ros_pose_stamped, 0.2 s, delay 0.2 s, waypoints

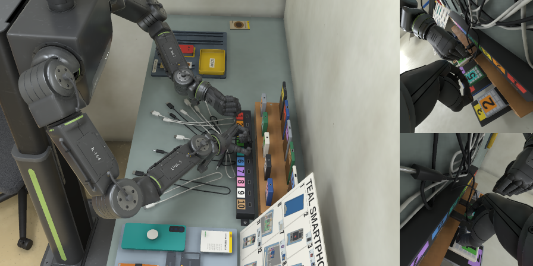R 547 14 61, 94 5 -34, -5 100 0, 14, tips 14 21 90, 14 58 91, 5 36 63, -9 34 54, -18 32 49. L 509 136 105, 96 23 -14, -23 97 1, 0, tips 14 -33 89, 17 -43 91, 6 -37 57, -9 -35 51, -18 -34 46. Base. Camera 492 -991 1109, -7 70 -71, 99 11 0
right_pose: {position: {x: 0.5467, y: 0.0139, z: 0.0615}, orientation: {x: -0.022, y: 0.818, z: 0.016, w: 0.574}}
right_gripper: {position: 0.0140}
right_thumb: {thumb_x: 0.0139, thumb_y: 0.0206, thumb_z: 0.0905}
right_index: {index_x: 0.0142, index_y: 0.0581, index_z: 0.0913}
right_middle: {middle_x: 0.0053, middle_y: 0.0364, middle_z: 0.0627}
right_ring: {ring_x: -0.0086, ring_y: 0.0339, ring_z: 0.0540}
right_little: {little_x: -0.0178, little_y: 0.0324, little_z: 0.0492}
left_pose: {position: {x: 0.5094, y: 0.1361, z: 0.1049}, orientation: {x: -0.086, y: 0.751, z: 0.079, w: 0.650}}
left_gripper: {position: 0.0000}
left_thumb: {thumb_x: 0.0142, thumb_y: -0.0331, thumb_z: 0.0894}
left_index: {index_x: 0.0171, index_y: -0.0426, index_z: 0.0907}
left_middle: {middle_x: 0.0057, middle_y: -0.0369, middle_z: 0.0571}
left_ring: {ring_x: -0.0086, ring_y: -0.0349, ring_z: 0.0509}
left_little: {little_x: -0.0183, little_y: -0.0336, little_z: 0.0457}
base: {forward: 0.0000, left: 0.0000, turn_left: 0.000}

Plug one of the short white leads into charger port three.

right_pose: {position: {x: 0.5164, y: 0.0125, z: 0.0724}, orientation: {x: -0.022, y: 0.818, z: 0.016, w: 0.574}}
right_thumb: {thumb_x: 0.0140, thumb_y: 0.0203, thumb_z: 0.0910}
right_index: {index_x: 0.0138, index_y: 0.0584, index_z: 0.0913}
right_middle: {middle_x: 0.0053, middle_y: 0.0363, middle_z: 0.0629}
right_ring: {ring_x: -0.0086, ring_y: 0.0339, ring_z: 0.0556}
right_little: {little_x: -0.0174, little_y: 0.0323, little_z: 0.0496}
left_pose: {position: {x: 0.5093, y: 0.1357, z: 0.1049}, orientation: {x: -0.084, y: 0.752, z: 0.077, w: 0.649}}
left_thumb: {thumb_x: 0.0146, thumb_y: -0.0342, thumb_z: 0.0886}
left_index: {index_x: 0.0166, index_y: -0.0406, index_z: 0.0901}
left_ring: {ring_x: -0.0088, ring_y: -0.0353, ring_z: 0.0503}
left_little: {little_x: -0.0175, little_y: -0.0339, little_z: 0.0448}
base: {forward: 0.0002, left: 0.0006, turn_left: 0.000}
